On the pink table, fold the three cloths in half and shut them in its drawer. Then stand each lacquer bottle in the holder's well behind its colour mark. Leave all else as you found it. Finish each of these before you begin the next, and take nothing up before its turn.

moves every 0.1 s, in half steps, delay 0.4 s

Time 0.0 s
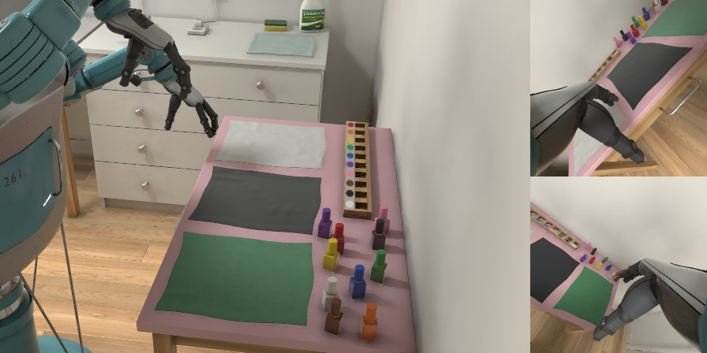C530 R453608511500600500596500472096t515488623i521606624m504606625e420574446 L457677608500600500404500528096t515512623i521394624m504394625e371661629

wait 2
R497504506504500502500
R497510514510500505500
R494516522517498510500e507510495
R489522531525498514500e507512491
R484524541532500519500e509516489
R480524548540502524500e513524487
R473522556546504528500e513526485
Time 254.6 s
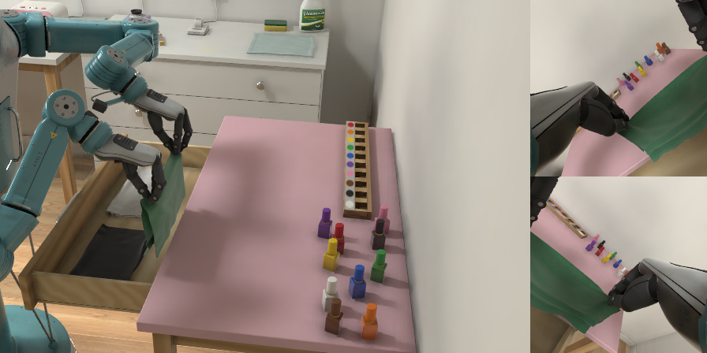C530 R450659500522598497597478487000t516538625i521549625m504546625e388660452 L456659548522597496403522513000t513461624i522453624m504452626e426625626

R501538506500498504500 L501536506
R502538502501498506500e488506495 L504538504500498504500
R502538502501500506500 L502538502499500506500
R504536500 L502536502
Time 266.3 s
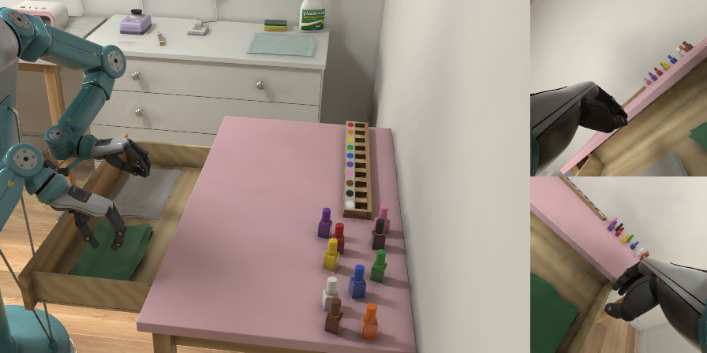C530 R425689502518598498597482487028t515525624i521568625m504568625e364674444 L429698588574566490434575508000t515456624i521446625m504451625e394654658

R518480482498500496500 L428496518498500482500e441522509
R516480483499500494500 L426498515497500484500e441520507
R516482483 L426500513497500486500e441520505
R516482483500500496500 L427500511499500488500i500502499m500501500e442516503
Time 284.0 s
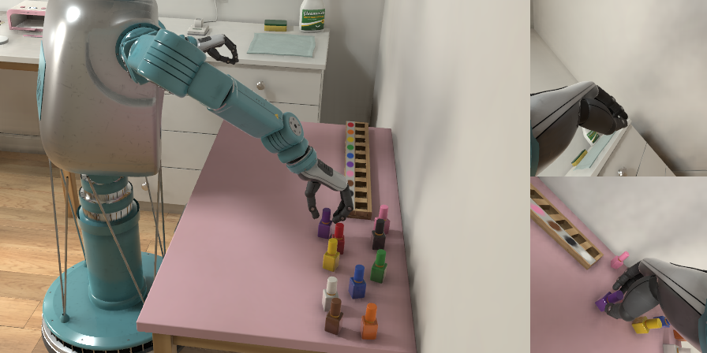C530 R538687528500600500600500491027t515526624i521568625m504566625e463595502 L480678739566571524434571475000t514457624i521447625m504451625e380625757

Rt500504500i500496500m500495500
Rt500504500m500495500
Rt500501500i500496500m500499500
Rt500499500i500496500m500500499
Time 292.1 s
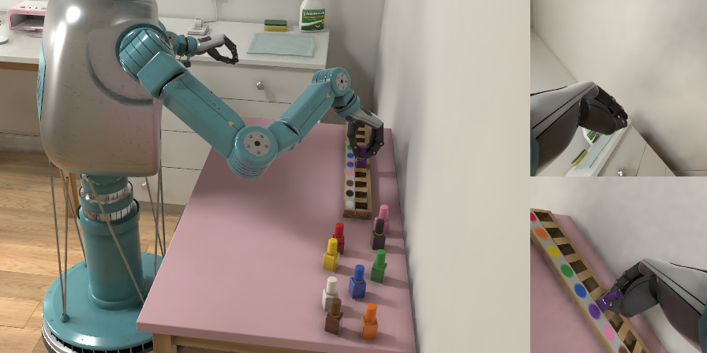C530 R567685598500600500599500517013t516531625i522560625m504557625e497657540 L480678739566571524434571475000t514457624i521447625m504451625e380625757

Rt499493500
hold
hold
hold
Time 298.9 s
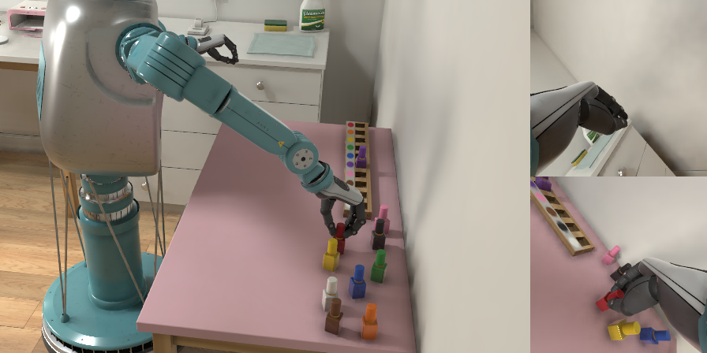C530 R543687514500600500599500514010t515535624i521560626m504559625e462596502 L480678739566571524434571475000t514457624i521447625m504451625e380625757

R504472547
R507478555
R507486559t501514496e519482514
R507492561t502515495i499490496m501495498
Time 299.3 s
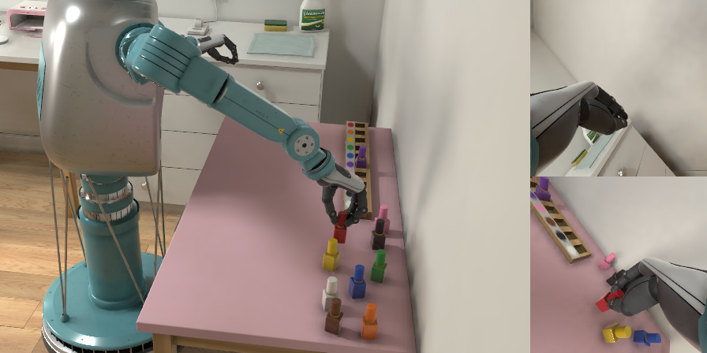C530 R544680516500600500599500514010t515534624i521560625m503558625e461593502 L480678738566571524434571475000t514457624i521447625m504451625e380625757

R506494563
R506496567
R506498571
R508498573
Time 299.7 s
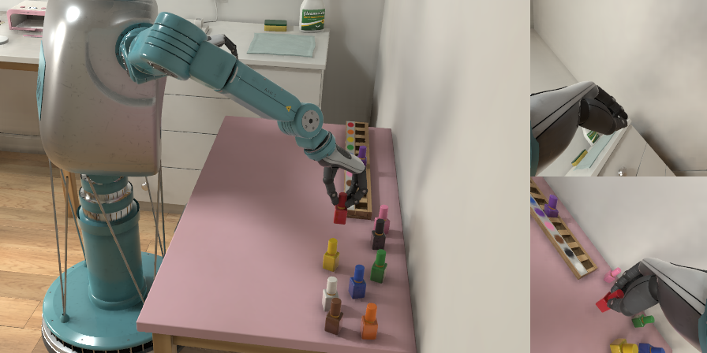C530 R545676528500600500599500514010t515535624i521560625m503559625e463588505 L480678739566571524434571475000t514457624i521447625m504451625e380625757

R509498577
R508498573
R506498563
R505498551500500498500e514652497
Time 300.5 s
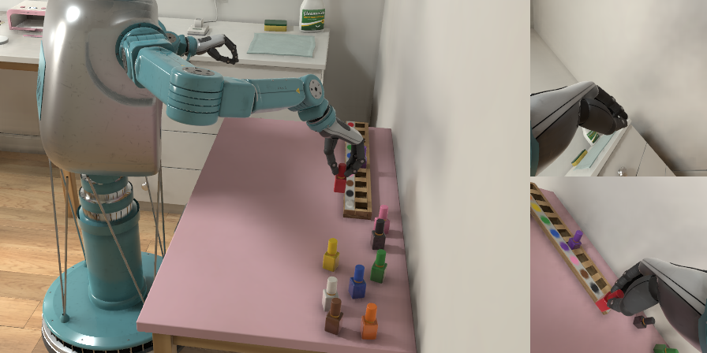C530 R548675557500600500599500514010t515535624i521560625m504559625e472609503 L480678739566571524434571475000t514457624i521447625m504451625e380625757

R510500591
R510500587
R510500587
R510500587
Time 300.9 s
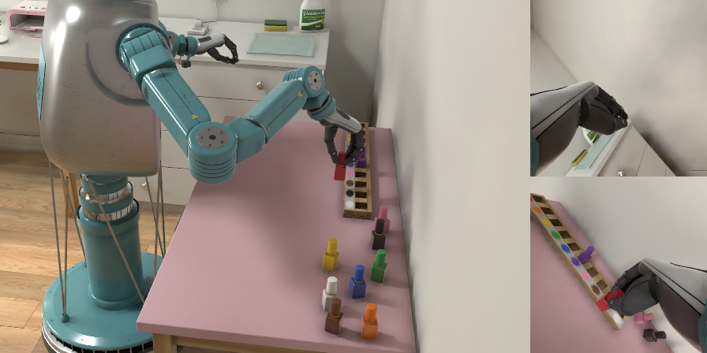C530 R549674571500600500599500514010t515535624i521560625m504559625e478642510 L480678739566571524434571475000t514457624i521447625m504451625e380625757

R510500587
R510500589
R510500589
R510500589
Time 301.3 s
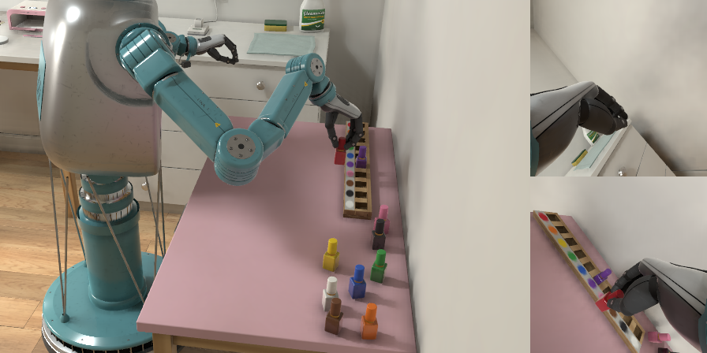C530 R552674590500600500599500514010t515535624i521560625m504559625e490653527 L480678739566571525434571475000t514457624i521447625m504451625e380625757

R510500587
R510500585
R511500583
R511500579
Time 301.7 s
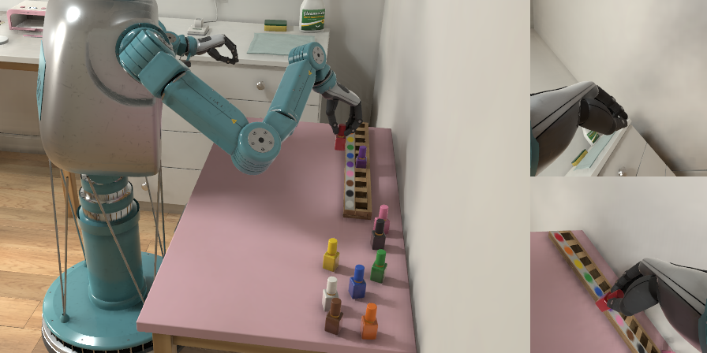C530 R554674609500600500599500514010t515535624i521560625m504559625e499657544 L480678739566571525434571475000t514457624i521447625m504451625e380625757

R511500577
R513500574
R514500570
R514500566e507480555
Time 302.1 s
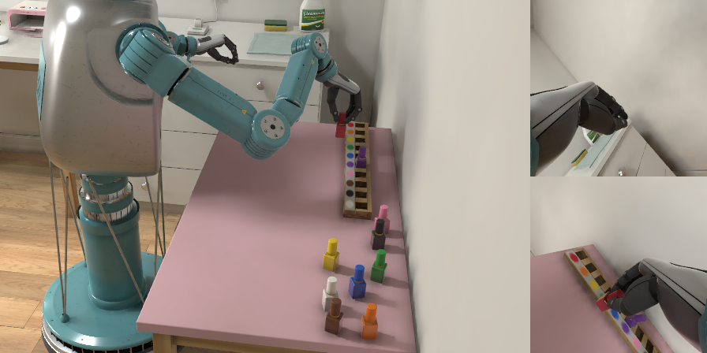C530 R556674627499600500599501514010t515535624i521560625m504559625e504657561 L480678739566571524434571475000t514457624i521447625m504451625e380625757

R515502562
R519502556
R528502551
R538504544
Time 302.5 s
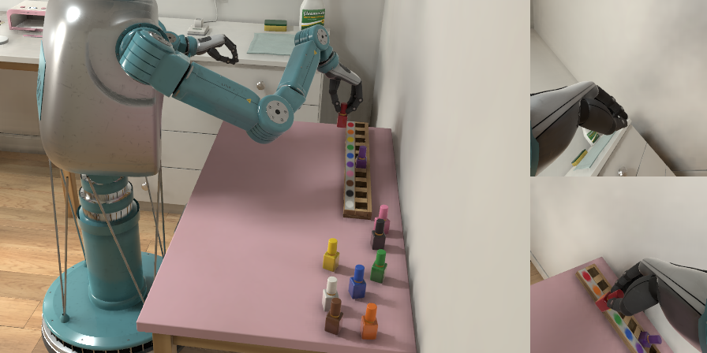C530 R559675642499600500599501514010t515535624i521560625m504559625e506654576 L480678739566571524434571475000t514457624i521447625m504451625e380625757

R547508534
R550510521
R547512508
R534520501
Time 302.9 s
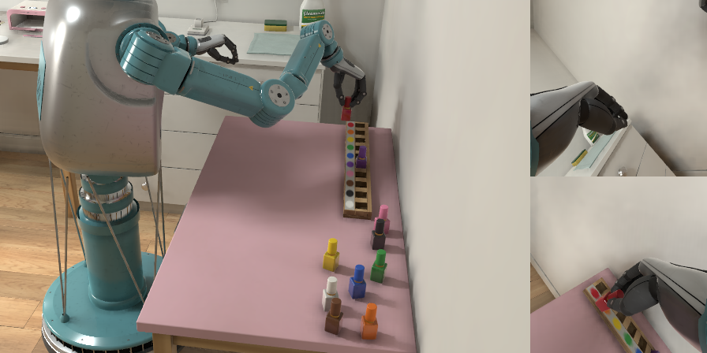C530 R564675654499600500599501514010t515535624i521560625m504559625e507650587 L480678739566571524434571475000t514457624i521447625m504451625e380625757

R518524500
R508516499
R502506498500500498500
hold
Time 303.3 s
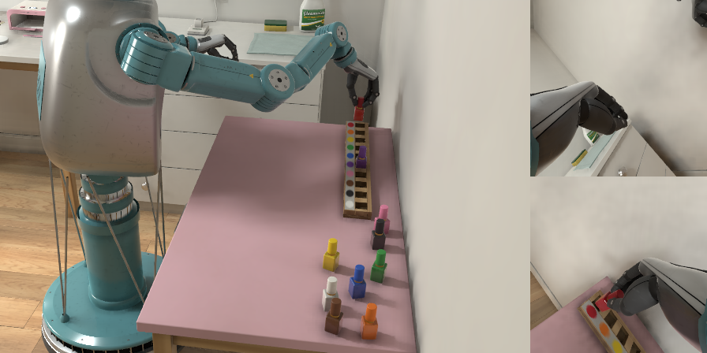C530 R574678658499600500599501514010t515535624i521560625m504559625e507643596 L480678739566571524434571475000t514457624i521447625m504451625e380625757

hold
R498500500500504500500
R498502500500506500500
R498502502500504500500
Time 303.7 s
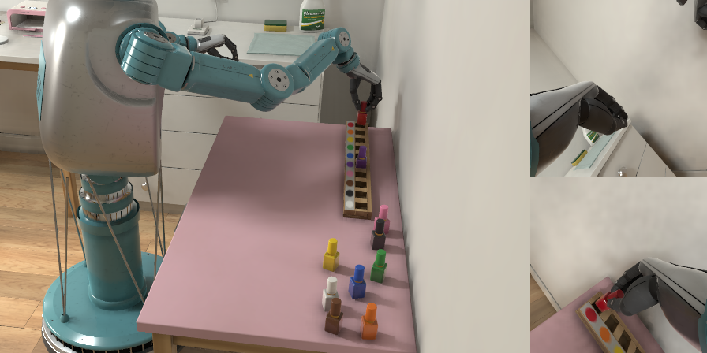C530 R575681658500600500599500514010t515535624i521560625m504559625e507643597 L480678739566571524434571475000t514457624i521447625m504451625e380625757

R498504500
R498506500
R500508500
R500510500
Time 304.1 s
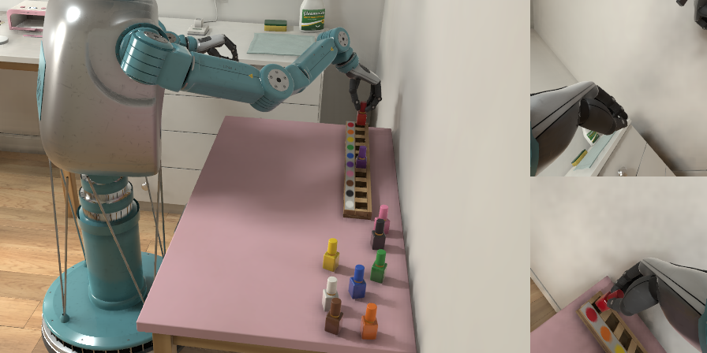C530 R575681658500600500599500512010t515535624i521560625m504559625e507644597 L480678739566571524434571475000t514457624i521447625m504451625e380625757

R500510500
R500510500
R500510500
R500510500
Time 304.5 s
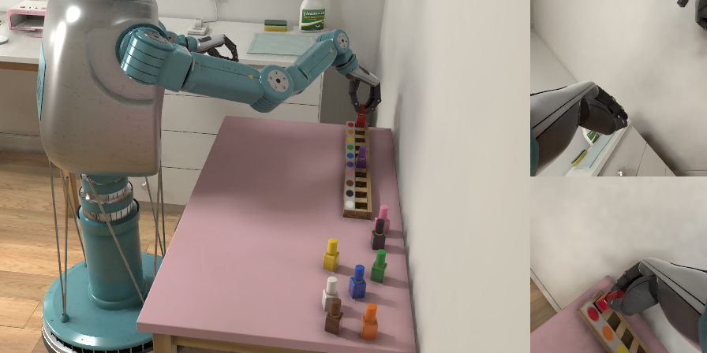C530 R575682658500600500599500511010t515535624i521560625m504559625e506644597 L480678739566571524434571475000t514457624i521447625m504451625e380625757

R500508500
hold
R500502500
R500502500
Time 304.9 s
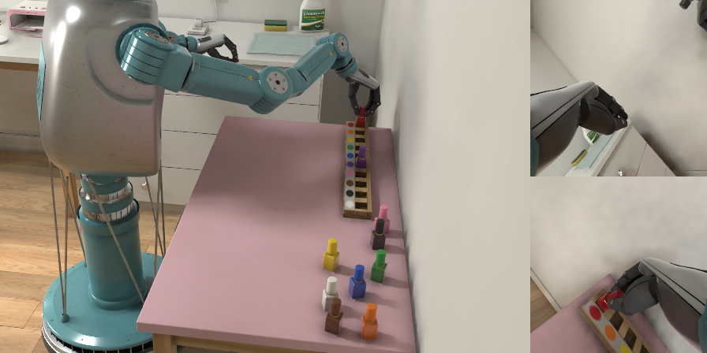C530 R575685658500600500599500511010t515535624i521560625m504559625e506645597 L480678739566571524434571475000t514457624i521447625m504451625e380625757

hold
hold
Rt500508498i500495498m500498499
R500502500t500501500i500500501m500499500
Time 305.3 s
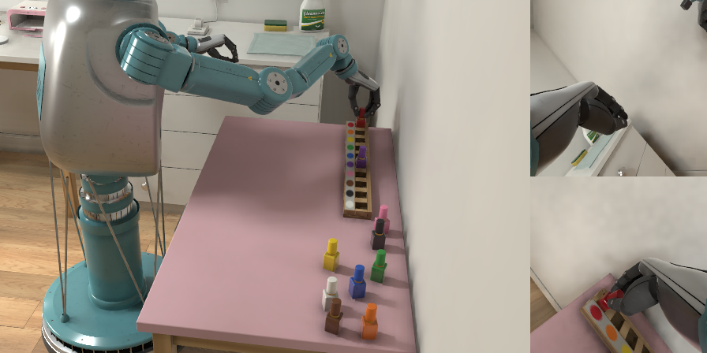C530 R575685658500600500599500511010t515535624i521560625m504559625e506646597 L480678739566571524434571475000t514457624i521447625m504451625e380625757

Rt500499500i500501500m500501500
Rt500499500i500502500m500502500
Rt500498500m500503500
Rt500498500i500503500m500503500
Rt500491499i500508500m500509500
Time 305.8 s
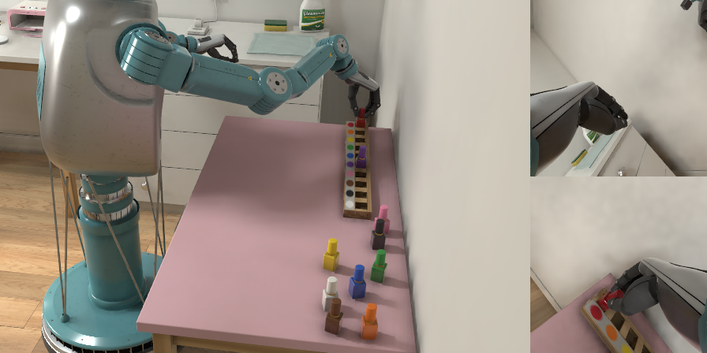C530 R575685658500600500599500511011t515534625i521561625m504559625e506646597 L480678739566571524434571475000t514457624i521447625m504451625e380625757

Rt500489500i500511500m500512500
Ri500508500
hold
hold
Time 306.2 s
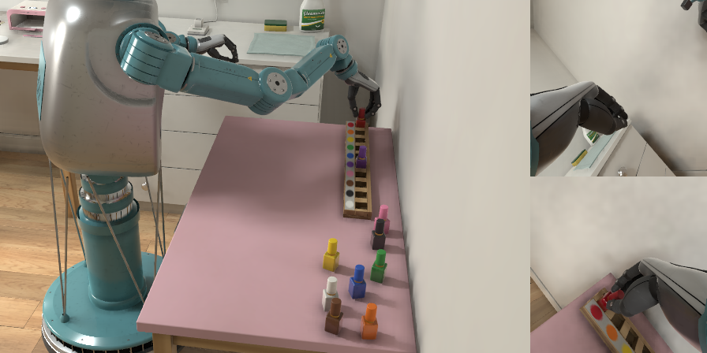C530 R575686658500600500599500511016t515531625i521563625m504562625e506646597 L480678739566571524434571475000t514457624i521447625m504451625e380625757

hold
hold
hold
hold
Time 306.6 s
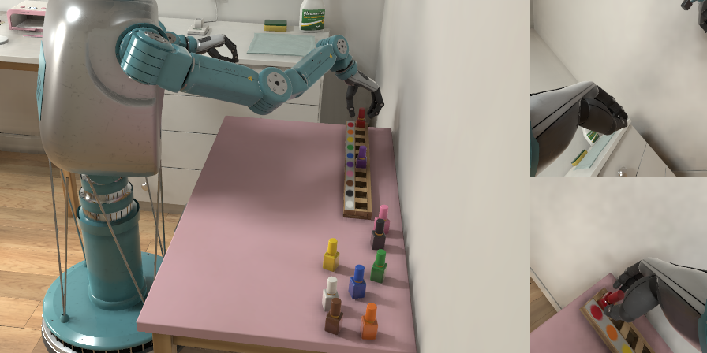C530 R575686658500600500599500511038t515521625i521573625m504573625e506646597 L480678739566571524434571475000t514457624i521447625m504451625e380625757

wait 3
R500492500
R500474500
R500462500500502500500
R500462498
R497468488
R494470473
R490476457500502500500e514506453
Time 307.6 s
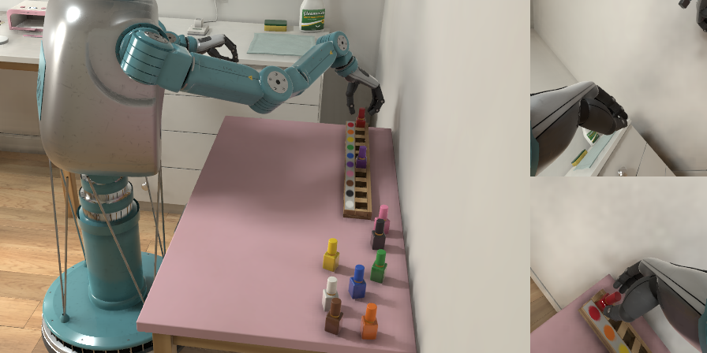C530 R575682658500600500599500511038t515520625i521573625m504574625e506645597 L480678739566571524434571475000t514457624i521447625m504451625e380625757

R487482447500504502500e511512445
R487488443
R487494445500504500500
R487500443
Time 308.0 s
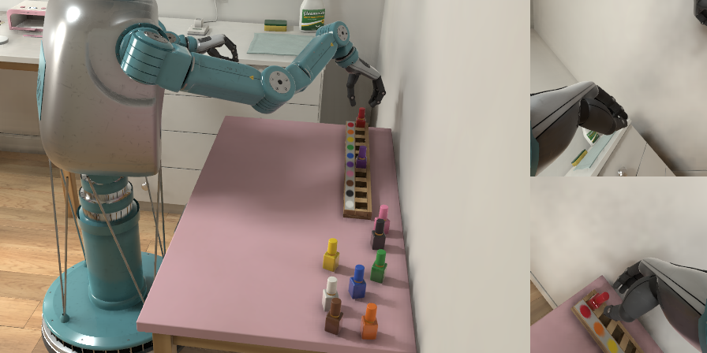C530 R574675654501600500599499511038t515520625i521573625m504574625e508644594 L480678739566571524434571475000t514457624i521447625m504451625e380625757

R487500441500504502500
R487500439500504502500
R485502438
R484502434500504502500
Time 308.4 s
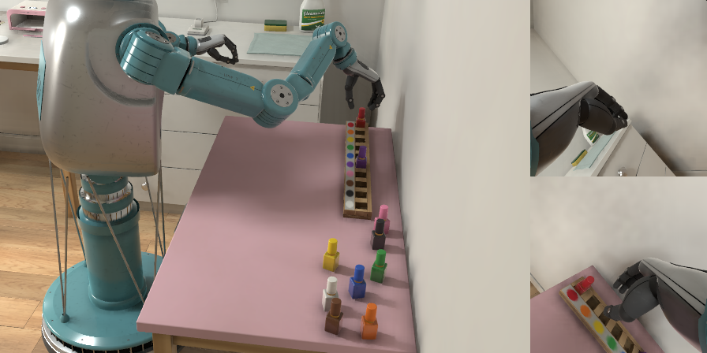C530 R571673642501600500600499508038t515520625i521573625m504574625e509647583 L480678739567571524434571475000t514457624i521447625m504451625e380625757

R484500432
R484500430498504500500
R484500428498504500500
R485500426500506502500
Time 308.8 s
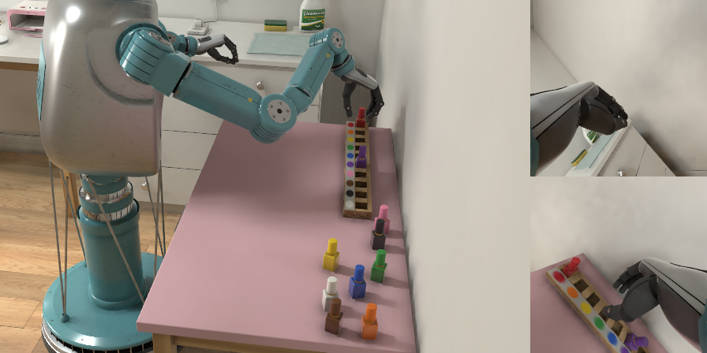C530 R568673629500600500600500506038t515520625i521573625m504574625e508652571 L480678739567571524434571475000t514457624i521447625m504451625e380625757

R483500424e482500432
R483500424500504500500e478496428
R483500422500504500500
R481500420500506502500
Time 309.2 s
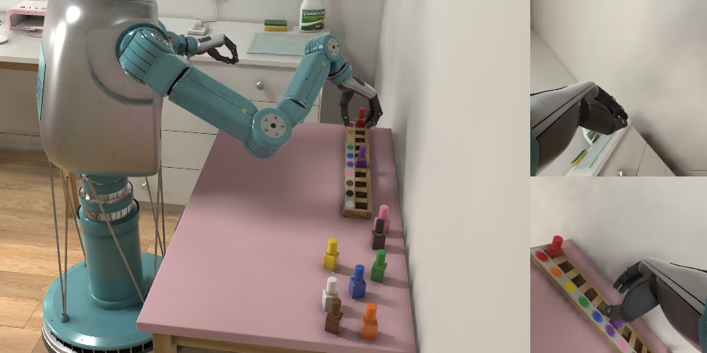C530 R565673614501600500600499502038t515520625i521573625m504574625e505655558 L480678739567571524434571475000t514457624i521447625m504451625e380625757

R481500420
R481500420500504500500
R481500418500504500500
R481502418500506500500
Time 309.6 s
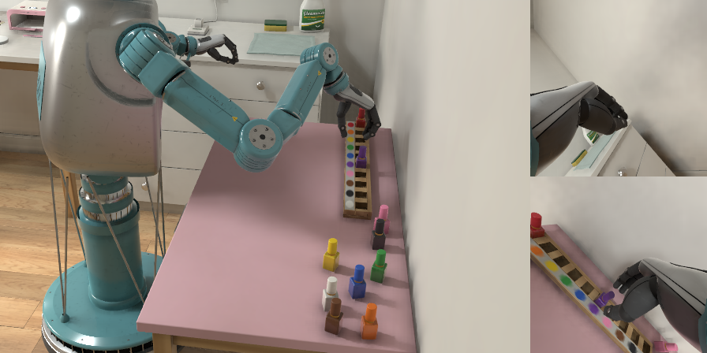C530 R561673597500600500600500499038t515520625i521573625m504574625e500655543 L480678739567571524434571475000t514457624i521447625m504451625e380625757

R481502418
R481500418498504502500
R481500418498506502500
R481500420
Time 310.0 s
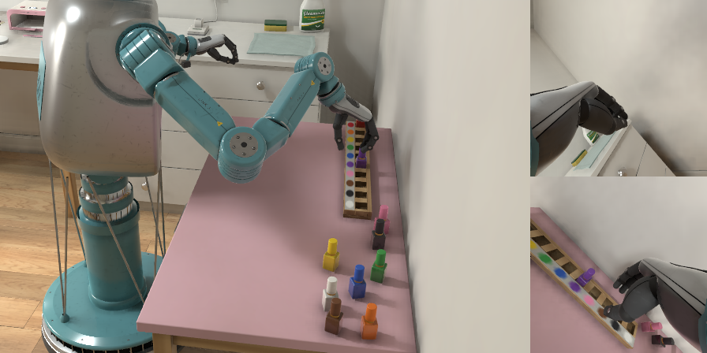C530 R557673580500600501600500496038t515520625i521573625m504574625e492652528 L480678739567571524434571475000t514457624i521447625m504451625e380625757

R481500420500504500500
R485500426500506500500
R487498443e460458470
R488500451e463518489
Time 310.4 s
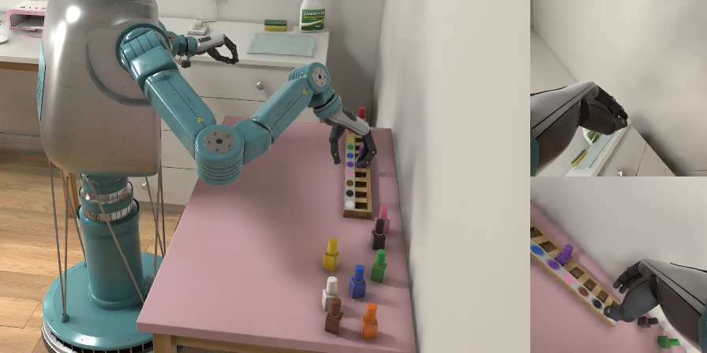C530 R553673562500600500600500492038t515520625i521573625m504574625e482645514 L480678739567571524434571475000t514457624i521447625m504451625e380625757

R487502445500502500500
R486500432500504500500
R485500426500506502500
R483502426500506502500
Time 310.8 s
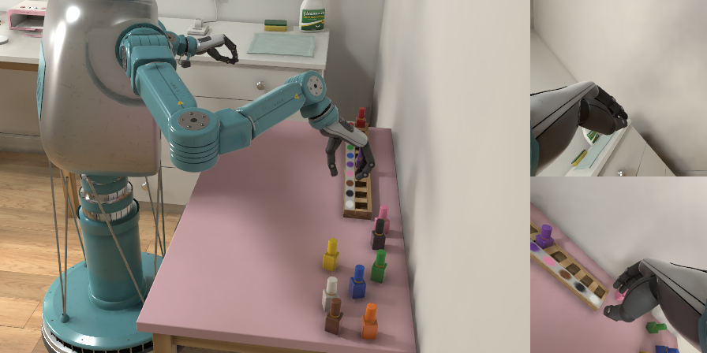C530 R550673549500600500599500490038t515520625i521573625m504574625e471631503 L480678739567571524434571475000t514457624i521447625m504451625e380625757

R482500430498504500500
R484500434498504500500
R486500436498504500500
R487502439500504500500
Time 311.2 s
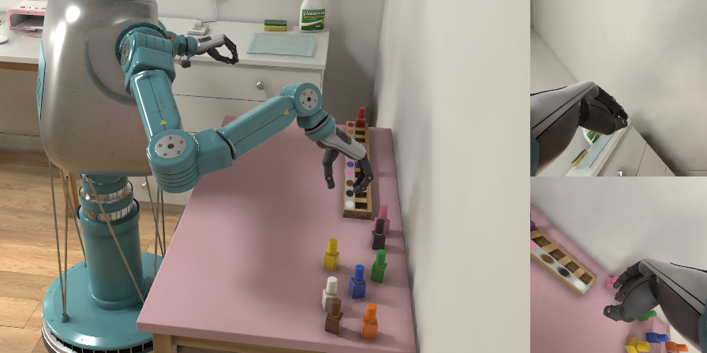C530 R547673534500600501599500487038t515520625i521573625m504574625e462643503 L480678739566571524434571475000t514457624i521447625m504451625e380625757

R487500441500504500500
R487500443498504502500
R487506445498504502500
R487514443
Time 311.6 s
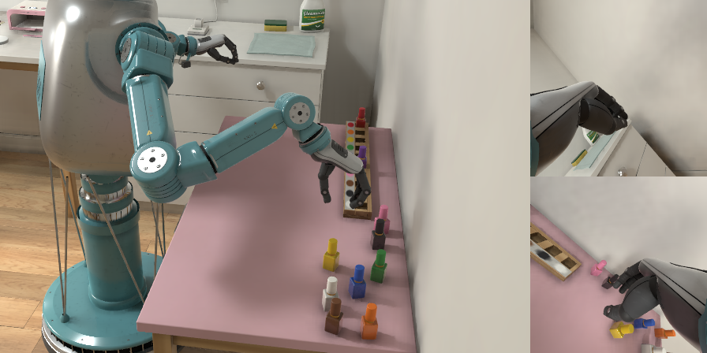C530 R543673520500600500599500484038t515520625i521573625m504574625e454649504 L480678739566571524434571475000t514457624i521447625m504451625e380625757

R487522447500502500500
R490526459500504500500
R494532475
R499536490
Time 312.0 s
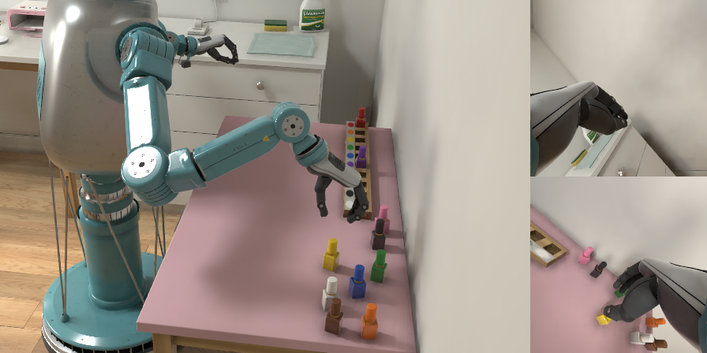C530 R540674508500600500598500481038t515520625i521573625m504574625e450652504 L480678739566571524434571475000t514457624i521447625m504451625e380625757

R500538498
R500538500
R500532500
R500516500
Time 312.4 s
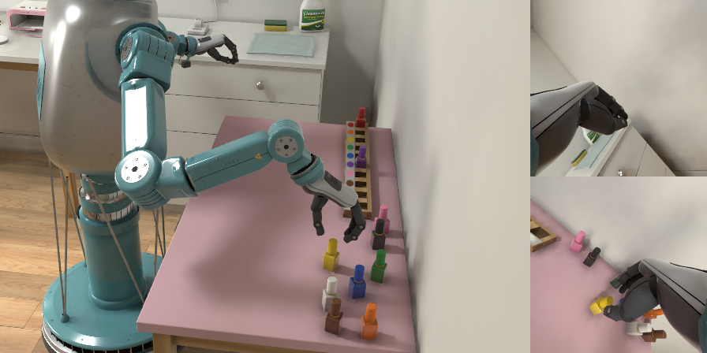C530 R539680500500600500598500480038t515520625i521573625m504574625e447655505 L480678739566571524434571475000t514457624i521447625m504451625e380625757

hold
hold
hold
Rt500507500i500495500m500495500
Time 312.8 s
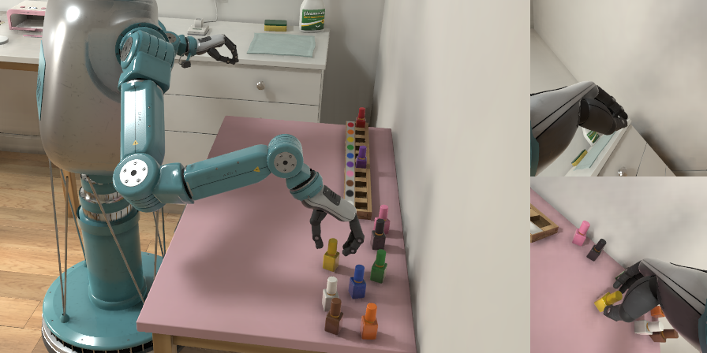C530 R539687500500600500598500480038t515520625i521573625m504574625e445657507 L480678739566571524434571475000t514457624i521447625m504451625e380625757

hold
Rt500507500i500495500m500495500
Rt500506500i500495500m500495500
Rt500505500i500495500m500495500
Rt500505500i500495500m500495500
Rt500505500i500495500m500495500
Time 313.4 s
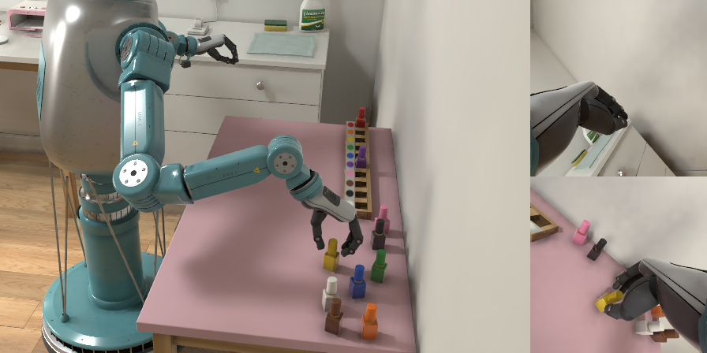C530 R539687500500600500598500480030t515525625i521569625m504570625e445657507 L480678739566571524434571475000t514457624i521447625m504451625e380625757

Rt500506500i500495500m500495500
Rt500501500i500495500m500495500
Ri500500499m500495500
Rt500506498i499497499m500499499
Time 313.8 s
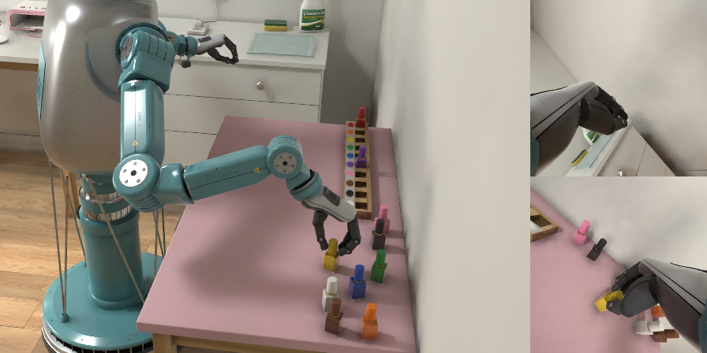C530 R539687500500600500598500480018t515531625i521564625m504564625e445657507 L480678739566571524434571475000t514457624i521447625m504451625e380625757

Rt501514496i499494498m500499499
Rt501516495i499492498m500498498
Rt501514496i500491497
Rm501496498
